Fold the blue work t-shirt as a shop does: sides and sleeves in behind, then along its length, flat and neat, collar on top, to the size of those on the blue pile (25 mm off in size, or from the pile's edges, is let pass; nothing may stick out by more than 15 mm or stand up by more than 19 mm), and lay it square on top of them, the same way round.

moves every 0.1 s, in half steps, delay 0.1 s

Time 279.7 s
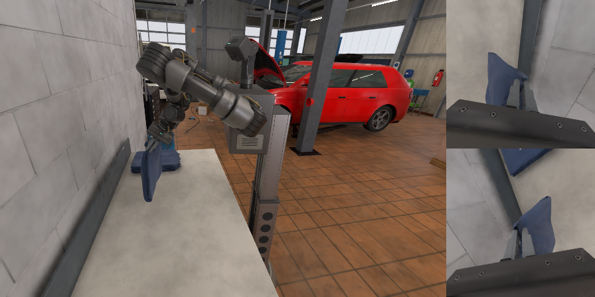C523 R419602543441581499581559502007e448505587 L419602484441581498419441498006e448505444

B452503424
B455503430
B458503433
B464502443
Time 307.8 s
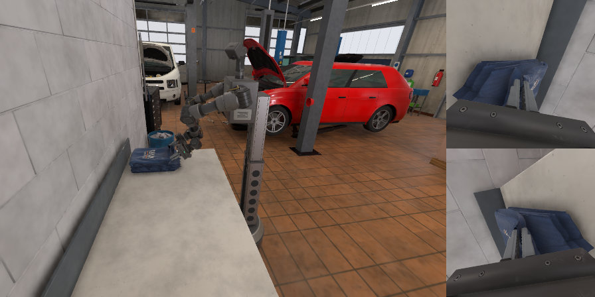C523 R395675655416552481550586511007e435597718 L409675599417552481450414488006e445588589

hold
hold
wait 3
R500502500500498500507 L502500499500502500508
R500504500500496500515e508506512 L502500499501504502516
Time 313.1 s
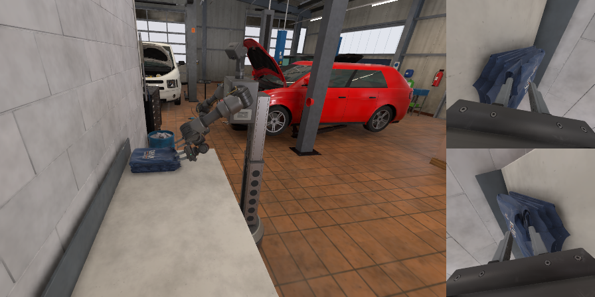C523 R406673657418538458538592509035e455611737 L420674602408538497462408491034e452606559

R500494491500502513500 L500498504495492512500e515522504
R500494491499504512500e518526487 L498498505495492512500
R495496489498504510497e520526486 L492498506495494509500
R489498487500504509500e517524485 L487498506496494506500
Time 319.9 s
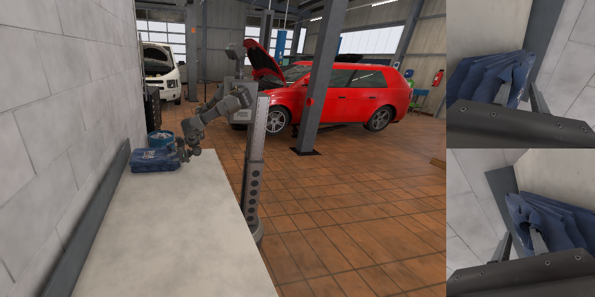C523 R391675650411526462525597506037e455619725 L404676601405526485474404495036e450603571

R502498499
hold
hold
hold
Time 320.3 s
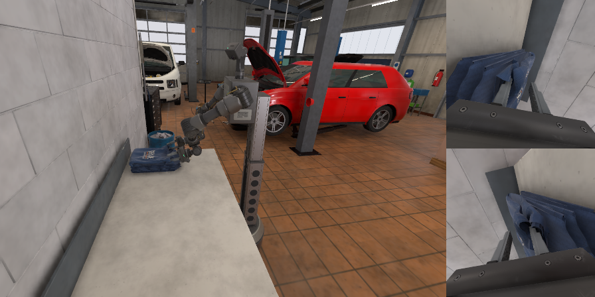C523 R391674650411526462525597505037e455619725 L404675601405526485474404495036e450603571

hold
R502502499500498500493 L500502500502500499493
R502504499500498500486 L500504500503500501485
R500504500 L500504500
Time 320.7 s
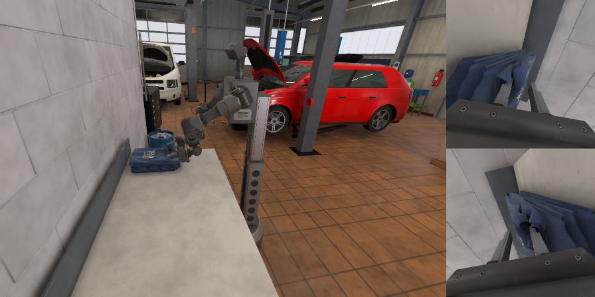C523 R391675650411526462525597506037e455619725 L404676601405526486474404494021e450603571

R500504500502500499479 L500504500500500500493
R499504498 L500504500
R499504498500500500496 L500504500500500500497
R502504499
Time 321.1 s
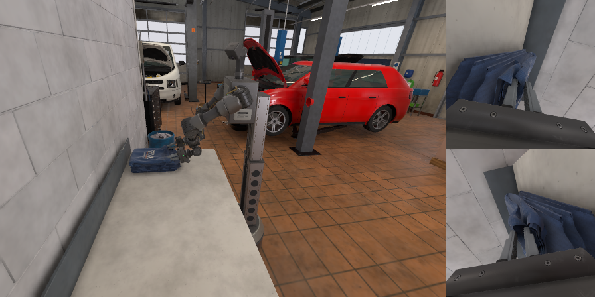C523 R391676650411526462526596506012e455619725 L404676601405526486474404494012e450603572

R503504501500500500494 L503502501500500500494
R503504501500500500494 L503504501500500500494
R501506502 L503506501
hold
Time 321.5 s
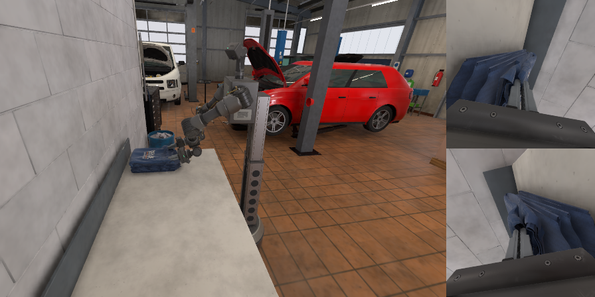C523 R391676650411526462526596506003e456620725 L405677601405526486474404494005e450603572

R500500500
hold
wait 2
R503498501 L502498499
R504498503
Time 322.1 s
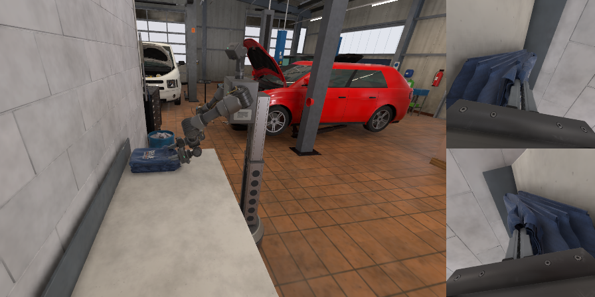C523 R391677650411526462526596506003e456620725 L405677601405526486474404494005e451604573

R508498503 L504496500
R510496502 L507496501
R514494502 L512494501
R517494503501502502500 L512494503498500501500
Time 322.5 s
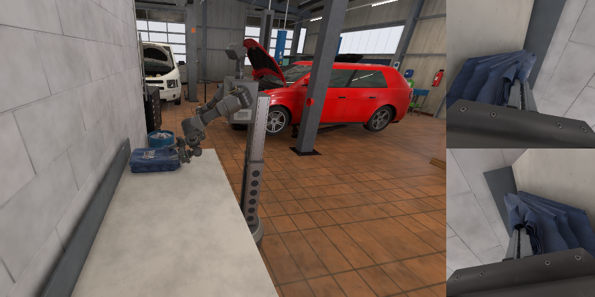C523 R392676650411526462526596506003e456620726 L405677601405526486474404494005e451604572

R518496505 L512494501
R517496503 L512496501
R517498503 L512496503
R517498503 L515498504
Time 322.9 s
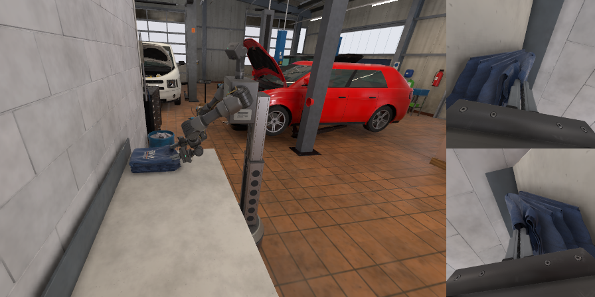C523 R396675651411525463525597506003e458621727 L408676602405526485475403495005e452606569

R518498505 L515498504
R518498505 L517498503
R517500503 L514496502
R514500502e501500502 L512498503
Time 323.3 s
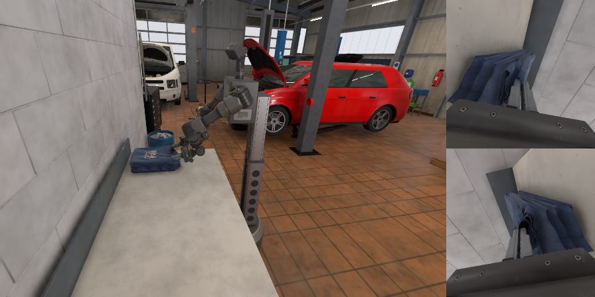C523 R400675652411525463525597506003e460622728 L411675603405526485475403495005e453608566

R510498502e498498501 L508500503
R505498502 L507502501
hold
hold
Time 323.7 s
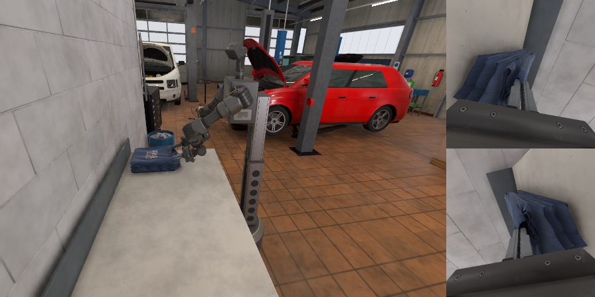C523 R402675652411525463525597506003e460622728 L413675603404526485475403495005e454609566

L500498500
hold
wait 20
R503500501 L503500501
R505500502 L504500500
